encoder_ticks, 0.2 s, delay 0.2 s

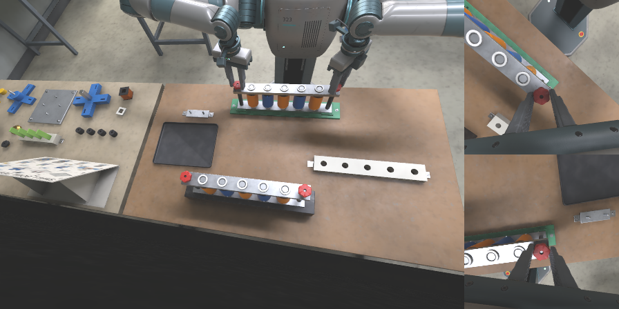R joints 137 49 -110 133 -57 84 92, 397 -223 160, 0 -1 -100, -27 -96 0, 36. L joints 120 38 -89 131 -59 90 -37, 394 143 160, 0 0 -100, -77 64 0, 37. Torso joints 511. Base. Camera 964 -33 844, -36 -21 -91, -17 97 -16
3607,2608,798,3559,1398,3000,3095,36,3418,2482,1038,3539,1374,3067,1630,37,511,0,0,2048

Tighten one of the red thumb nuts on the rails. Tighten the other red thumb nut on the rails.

3608,2608,798,3559,1401,3002,3096,0,3374,2477,1092,3539,1368,3097,1394,27,511,0,0,2048
